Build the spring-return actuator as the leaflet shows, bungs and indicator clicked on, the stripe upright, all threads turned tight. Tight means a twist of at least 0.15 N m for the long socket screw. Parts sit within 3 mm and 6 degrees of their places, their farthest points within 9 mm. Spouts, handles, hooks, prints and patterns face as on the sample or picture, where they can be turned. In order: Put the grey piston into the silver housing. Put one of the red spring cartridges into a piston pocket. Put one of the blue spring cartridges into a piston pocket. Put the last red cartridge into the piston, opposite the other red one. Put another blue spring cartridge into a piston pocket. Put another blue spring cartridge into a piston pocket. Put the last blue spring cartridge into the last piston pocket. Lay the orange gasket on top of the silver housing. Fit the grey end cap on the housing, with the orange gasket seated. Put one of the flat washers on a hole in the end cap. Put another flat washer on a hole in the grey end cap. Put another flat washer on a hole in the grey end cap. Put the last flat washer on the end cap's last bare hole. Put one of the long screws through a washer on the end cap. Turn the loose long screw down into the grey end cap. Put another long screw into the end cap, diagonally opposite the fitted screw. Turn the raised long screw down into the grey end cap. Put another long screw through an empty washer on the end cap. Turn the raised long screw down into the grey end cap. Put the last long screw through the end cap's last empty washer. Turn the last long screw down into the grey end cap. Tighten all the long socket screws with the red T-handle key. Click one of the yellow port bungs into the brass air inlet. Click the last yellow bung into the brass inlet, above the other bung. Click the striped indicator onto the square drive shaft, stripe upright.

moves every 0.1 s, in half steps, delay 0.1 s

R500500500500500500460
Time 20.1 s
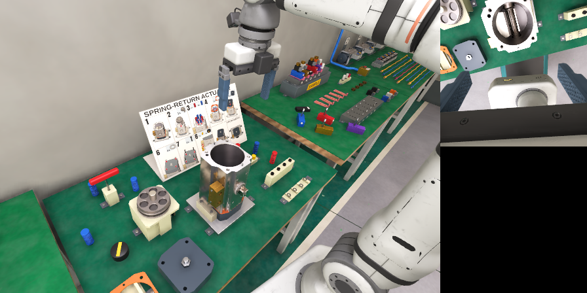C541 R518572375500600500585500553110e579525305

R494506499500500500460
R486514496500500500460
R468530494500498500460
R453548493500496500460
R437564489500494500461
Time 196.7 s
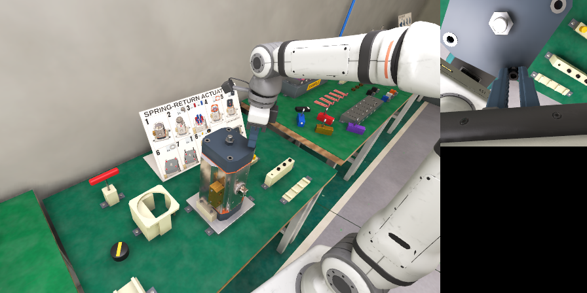C541 R529608381500600501531500595012e579525306

R500500500500616500500
R500500500500616500500
R500500500500614500500
R500500500500614500500
R500500500500614500500
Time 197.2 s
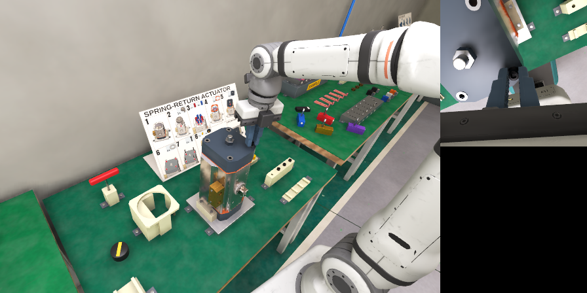C541 R529608381500600501597500525012e579525306

R500500500500614500500
R500500500500614500500
R500500500500614500500
R500500500500612502500
R500500500500580502500
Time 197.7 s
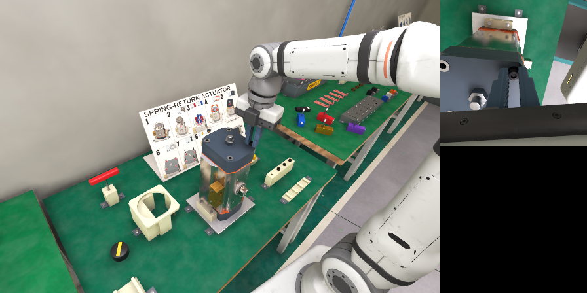C541 R529608381500600500574500432012e579525306

R500500500500536500500
hold
hold
R500500500500500500510
R500500500500500500507
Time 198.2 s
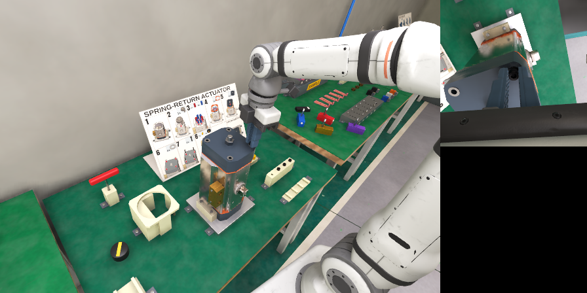C541 R529608381500600500545500411012e579525306

hold
hold
R500500500500498500500
R500500500500464500500
R500498500500422500500
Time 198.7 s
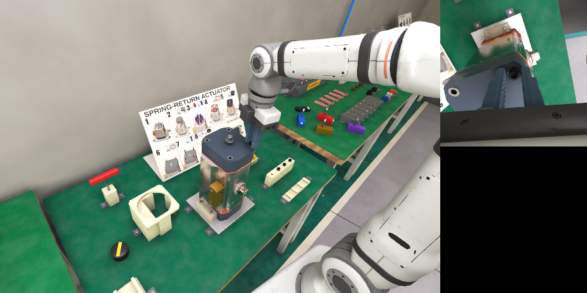C541 R529608381500600500546500411019e579525306

R500498500500394500500
R500500500500386500500
R500500500500386500500
R500500500500386500500
R500500500500386500500
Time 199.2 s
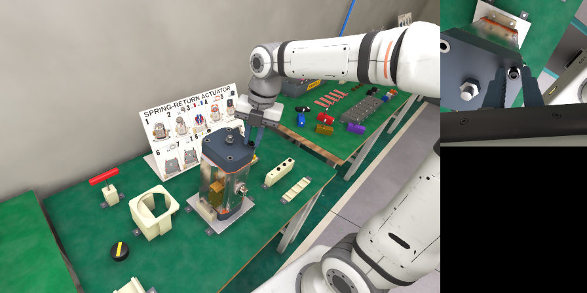C541 R529608381500600500597500475019e579525306

R500500500500386500500
R500500500500386500500
R500500500500386500500
R500500500500386500500
R500500500500384500500
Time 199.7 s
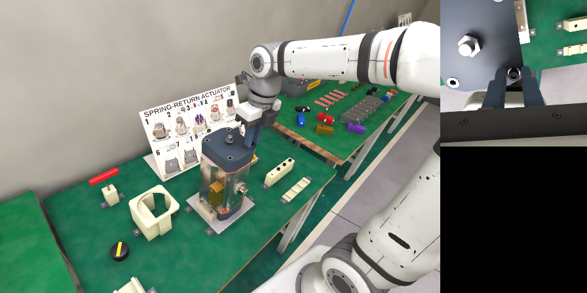C541 R529608381499600500580500560019e579525306

R500498500500384500500
R500500500502386500500
R500500500502386500500
R502500500500386500500
R500498500500386500500
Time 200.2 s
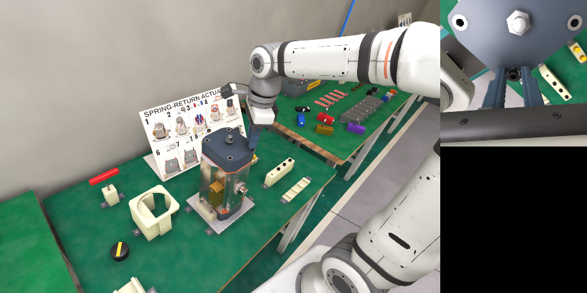C541 R529608381499600501482499598019e579525306

R500500500500386500500
R500500500500386500500
R500500500500386500500
R500500500500386500500
R500500500502388500500
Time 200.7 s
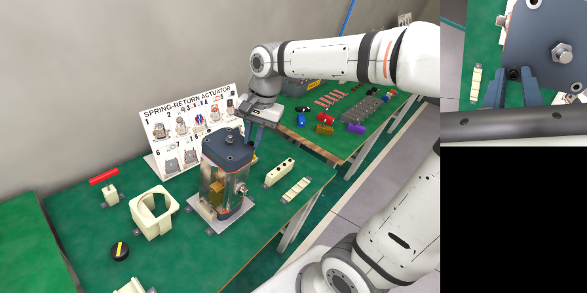C541 R529608381500600500407500538019e579525306

R500500500500422500500
R500500500500464500500
hold
R500498500500500500489
R500498500
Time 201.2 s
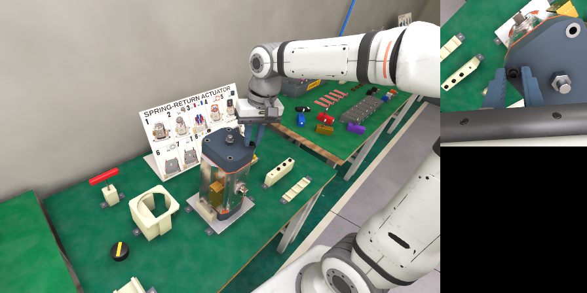C541 R529608381500600500401500483019e579525306

R500500500
hold
hold
hold
R500500500500504500500
R500500500500536500500
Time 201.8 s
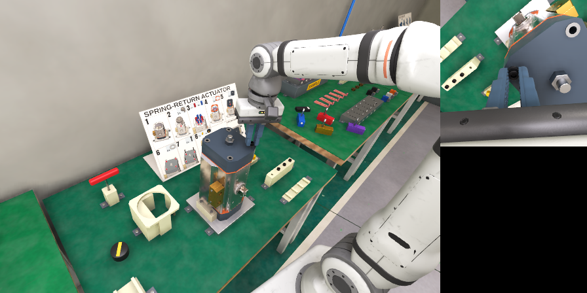C541 R529608381500600500401500484012e579525306

R500500500500578500500
R500500500500606500500
R500500500500614500500
R500500500500614500500
R500500500500614500500
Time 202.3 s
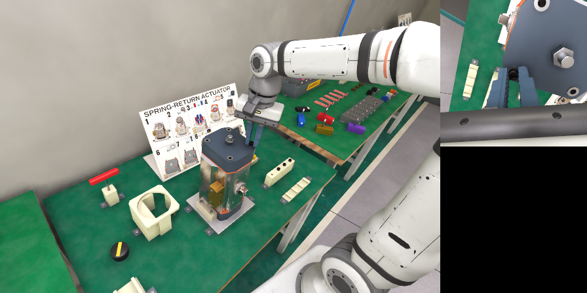C541 R529608381500600500412500547012e579525306

R500500500500614500500
R500500500500614500500
R498500500500614500500
R498500500500614500500
R498500500500616500500
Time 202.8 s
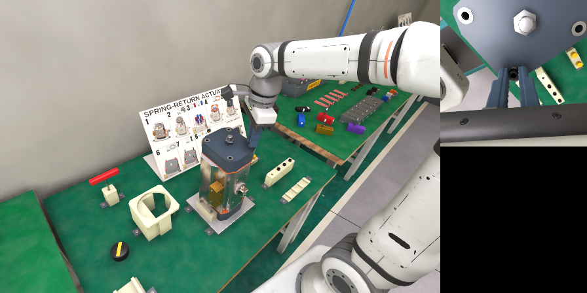C541 R529608381500600500492500600012e579525306

R498500500500616500500
R500500500500614500500
R500500500500614500500
R500500500500614500500
R500500502500614500500
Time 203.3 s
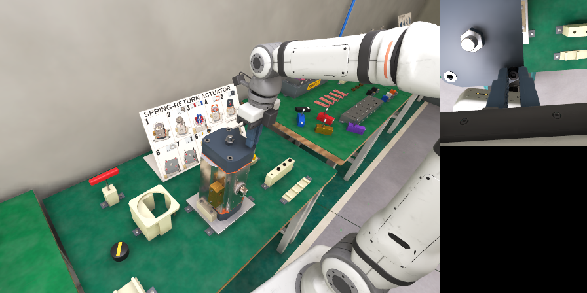C541 R529608381500600500580500560012e579525306

R500500502500614500500
R500500502500614500500
R500500502500614500500
R500502502500616500500
R500502502500616500500
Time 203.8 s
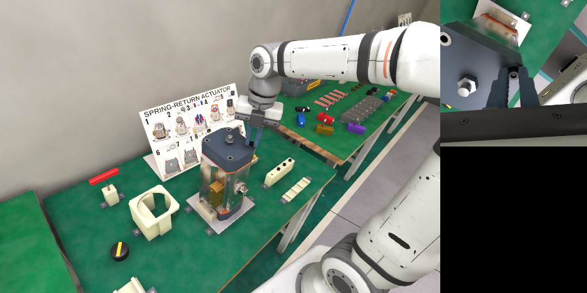C541 R529608381500600500594500466012e579525306

R500502500500612500500
R500500500500578500500
R500500500500536500500
hold
hold
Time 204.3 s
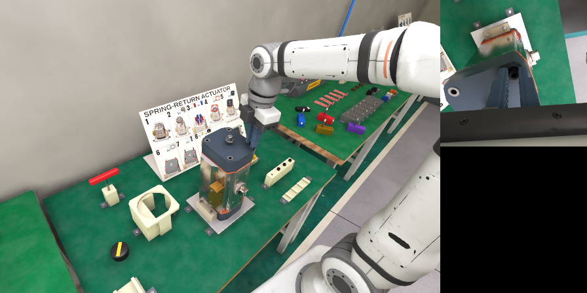C541 R529608381499600500545500411012e579525306

R500500500500498500510
R500500500500498500507
hold
hold
R500500500500498500500
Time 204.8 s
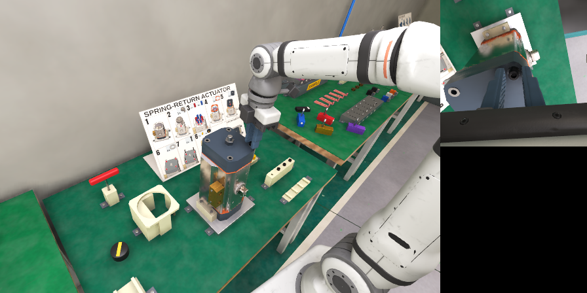C541 R529608381499600500545500411019e579525306

R500500500500464500500
R500500500502422500500
R500500500502394500500
R502500500500386500500
R500500500500386500500
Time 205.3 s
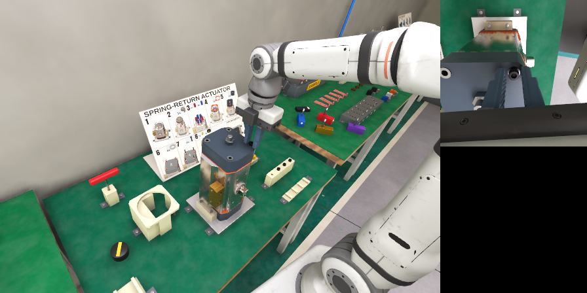C541 R529608381499600501579501439019e579525306

R500500500500386500500
R500500500500386500500
R500500500500386498500
R500500500500386500500
R500498500500384500500
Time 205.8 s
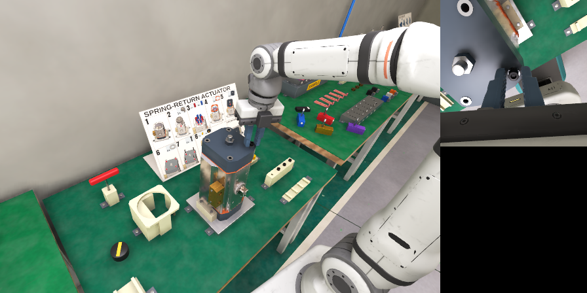C541 R529608381500600500594500534019e579525306

R502498500500384500500
R500500500500386500500
R500500500500386500500
R500500500502386500500
R500500500502386500500
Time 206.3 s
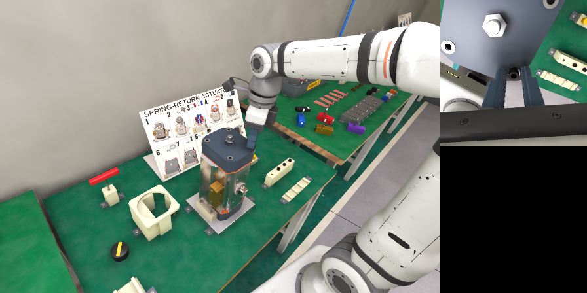C541 R529608381500600500522500598019e579525306

R500500500500386500500
R500500500500384500500
R500500500500384500500
R500500500500386500500
R500498500500386500500
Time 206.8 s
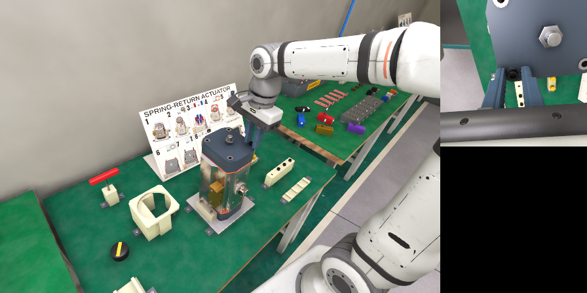C541 R529608381499600500429499571019e579525306

R500500500500386500500
R500500500502388500500
R500500500502422500500
R500500500500464500500
hold
